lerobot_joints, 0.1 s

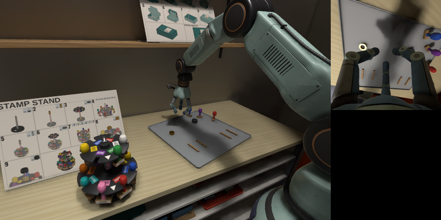R joints 14 42 80 -1 45 96, 600 -159 117, 12 -7 -99, -33 -95 2, 36, tips 0 -26 146, 22 12 146, -22 13 146. Torso joints 308. Base. Camera 21 451 493, 69 -60 -41, -65 -76 3
{"j1.pos": 13.9, "j2.pos": 42.0, "j3.pos": 79.7, "j4.pos": -1.0, "j5.pos": 45.2, "j6.pos": 95.8, "grip.pos": 25, "thumb_x.pos": 0.0, "thumb_y.pos": -26.0, "thumb_z.pos": 146.3, "index_x.pos": 22.1, "index_y.pos": 12.5, "index_z.pos": 146.2, "middle_x.pos": -22.4, "middle_y.pos": 13.0, "middle_z.pos": 146.4, "t1.pos": 308.1, "forward.pos": 0.0, "left.pos": 0.0, "turn_left.pos": 0.0}

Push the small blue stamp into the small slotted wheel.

{"j1.pos": 18.1, "j2.pos": 46.8, "j3.pos": 71.5, "j4.pos": -0.2, "j5.pos": 47.1, "j6.pos": 88.9, "grip.pos": 25, "thumb_x.pos": 0.0, "thumb_y.pos": -26.1, "thumb_z.pos": 146.3, "index_x.pos": 22.3, "index_y.pos": 12.5, "index_z.pos": 146.1, "middle_x.pos": -22.7, "middle_y.pos": 13.4, "middle_z.pos": 146.3, "t1.pos": 308.1, "forward.pos": 0.0, "left.pos": 0.0, "turn_left.pos": 0.0}
